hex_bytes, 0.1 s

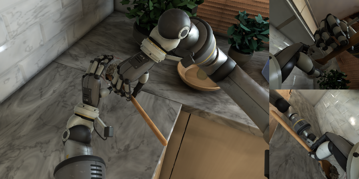R 10 417 432, -12 99 1, -82 -9 -56, 5, tips 14 26 104, 17 44 106, 2 43 105, -12 56 103, -24 62 92. L -38 409 517, 57 -4 82, 28 95 -15, 69, tips 14 1 105, 18 -81 105, 3 -80 105, -11 -77 102, -23 -77 91. Camera 657, 4 67 74, 100 -5 0

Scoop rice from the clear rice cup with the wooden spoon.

8108047ED840832816FFF8008008008008008008008008008008008008008008007F98018017EF7FC7B0555800800800800800800800800800800800800800800800
